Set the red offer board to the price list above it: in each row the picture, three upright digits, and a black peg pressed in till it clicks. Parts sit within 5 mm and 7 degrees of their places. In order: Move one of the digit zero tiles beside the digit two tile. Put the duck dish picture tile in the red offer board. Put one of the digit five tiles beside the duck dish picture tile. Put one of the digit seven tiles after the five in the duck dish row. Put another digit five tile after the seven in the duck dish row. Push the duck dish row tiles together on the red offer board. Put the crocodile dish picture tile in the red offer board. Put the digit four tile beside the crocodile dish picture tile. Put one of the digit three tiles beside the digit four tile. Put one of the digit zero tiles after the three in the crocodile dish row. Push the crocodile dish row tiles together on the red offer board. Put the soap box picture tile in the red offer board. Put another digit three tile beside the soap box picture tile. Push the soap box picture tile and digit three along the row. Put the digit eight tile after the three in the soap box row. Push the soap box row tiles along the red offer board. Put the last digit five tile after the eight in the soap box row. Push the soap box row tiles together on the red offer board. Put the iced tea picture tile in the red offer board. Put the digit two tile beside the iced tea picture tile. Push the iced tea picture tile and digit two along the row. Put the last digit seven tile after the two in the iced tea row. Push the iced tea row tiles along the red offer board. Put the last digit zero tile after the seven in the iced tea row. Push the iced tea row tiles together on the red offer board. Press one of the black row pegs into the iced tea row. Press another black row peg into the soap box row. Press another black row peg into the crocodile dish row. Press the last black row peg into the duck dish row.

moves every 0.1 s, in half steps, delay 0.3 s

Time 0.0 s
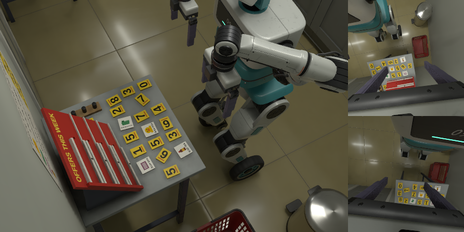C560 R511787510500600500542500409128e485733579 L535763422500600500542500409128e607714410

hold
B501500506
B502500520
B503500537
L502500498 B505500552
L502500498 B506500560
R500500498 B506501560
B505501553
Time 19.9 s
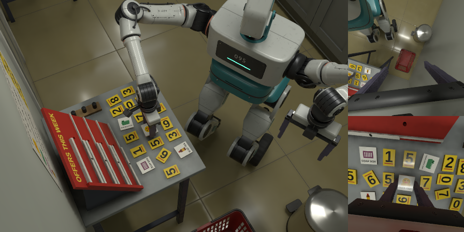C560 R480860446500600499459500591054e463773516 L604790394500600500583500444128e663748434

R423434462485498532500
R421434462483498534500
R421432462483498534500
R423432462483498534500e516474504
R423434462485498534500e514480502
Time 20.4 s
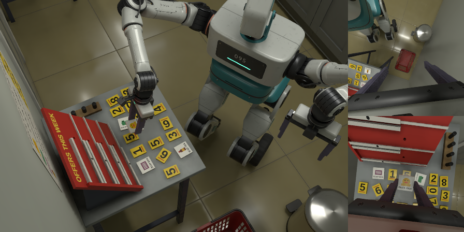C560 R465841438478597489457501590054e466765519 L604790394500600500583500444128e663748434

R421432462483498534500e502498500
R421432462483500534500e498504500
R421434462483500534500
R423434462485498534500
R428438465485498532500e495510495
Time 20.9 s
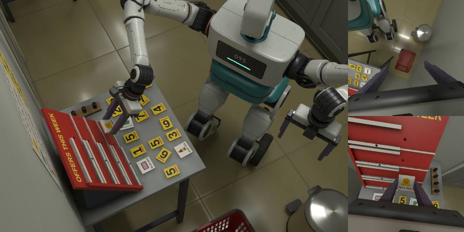C560 R443823428450583474455501589054e469761520 L604790394500600500583500444128e663748434

R445450474488498525500e491514495
R460468482491500517500
R481482491495500509500
hold
R500500500
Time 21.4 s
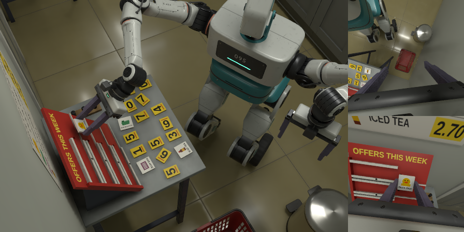C560 R423805418429560463454500589054e468762518 L604790394500600500583500444128e663747434

hold
hold
hold
hold
R491510495
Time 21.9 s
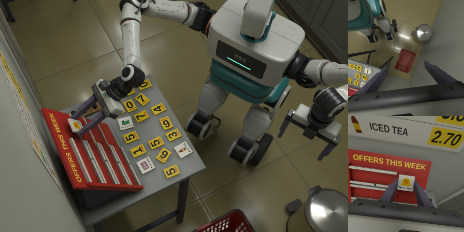C560 R421804417427557462454500589054e468762518 L604790394500600500583500444128e663748434

R479518491
R477522489
R483522491
R491512495
R498504500500500500510
R498504502502500500509
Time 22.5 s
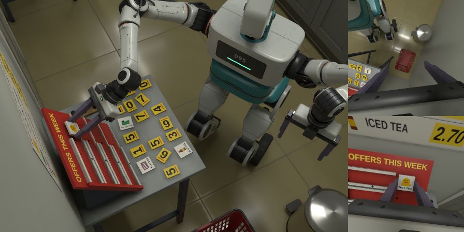C560 R418807416428558462454500589054e467764516 L604790394500600500583500444128e663748434

hold
R498502500
R503498496
R511498483
R519500466
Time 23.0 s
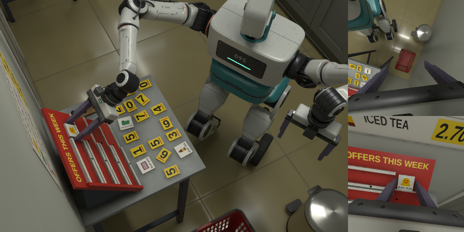C560 R417809415427558462454500589063e467765515 L604790394500600500583500444128e663748434

R526500449
R531500440
R528500448
R522500459
R511500477498500500500
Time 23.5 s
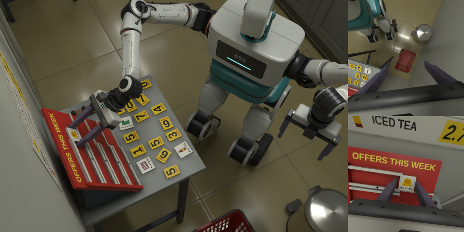C560 R420809408427558463454500589063e470766509 L604790394500600500583500444128e663748434

R503500492
hold
hold
hold
R515488508
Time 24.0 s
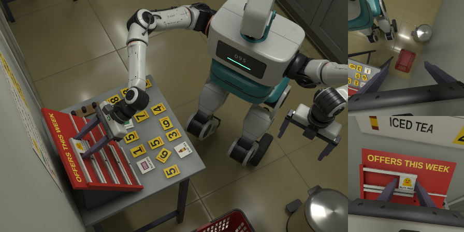C560 R425809399427558463454500589063e475768500 L604790394500600500583500444128e663748434

R532480519500500498500
R549498536506500489500e500474524
R561526550512500475485
R560558560517502464500
R558582561523502457500
R556594561523502453500
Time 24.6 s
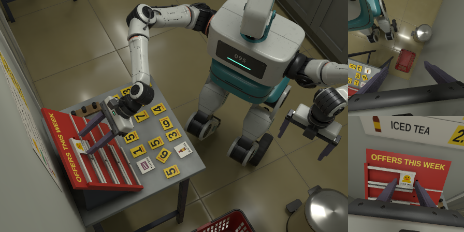C560 R431807404430561463454500589063e475764503 L604790394500600500583500444128e663748434

R555596563523502453500
R553594563523502453500
R554592561523500453500
R554590561523500455500
R552586558522502459500
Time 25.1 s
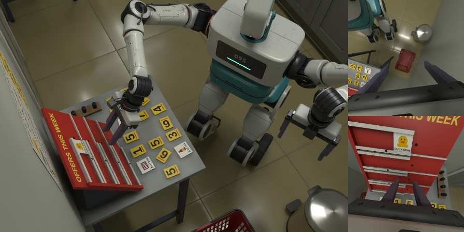C560 R449830422461590480456501590048e467770511 L604790394500600500583500444128e663748434

R542568547517502466500e485532504
R528546530512502475500
R514522514506500487500
R503506505503500496500
hold
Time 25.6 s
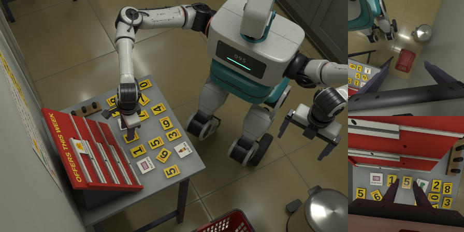C560 R461851436494600497457501590048e462779513 L604790394500600500583500444128e663748434

R500500500
hold
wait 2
R500514500
R500530500
R498540500
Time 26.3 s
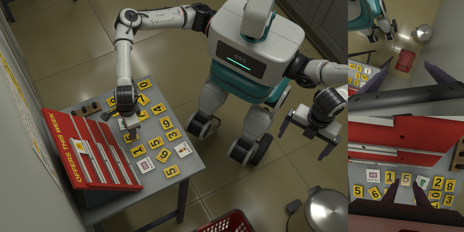C560 R462854437500600500457500590048e461780513 L604790394500600500583500444128e663748434

R498540500
R500534500
R500524500
R500512500
hold
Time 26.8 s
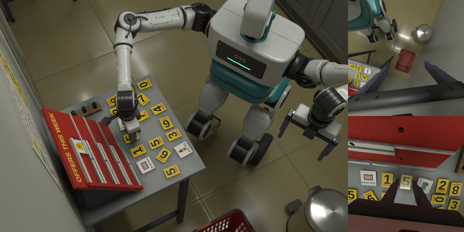C560 R462863437500600500457500590048e460784512 L604790394500600500583500444128e663748434

hold
R500500500500500500460
R500500500500500500460
R500500500500500500460
hold
R500500500500500500460
R500500500500500500490
R500500500500500500490
